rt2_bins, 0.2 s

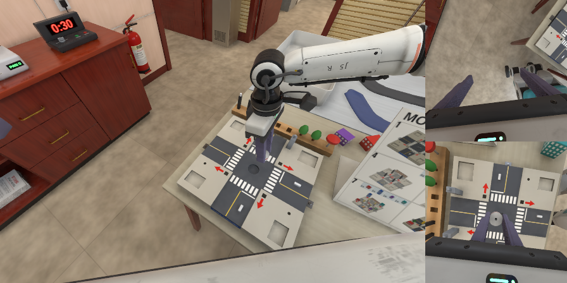R 410 -199 902, -13 -16 -98, -75 66 -1, 32. L 340 334 1163, 0 0 -100, 0 -100 0, 128. Base. Camera 143 -9 1344, 60 -8 -80, -13 -99 0

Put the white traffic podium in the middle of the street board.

0 122 140 107 128 128 128 210 128 128 128 128 128 128 0 128 128 128
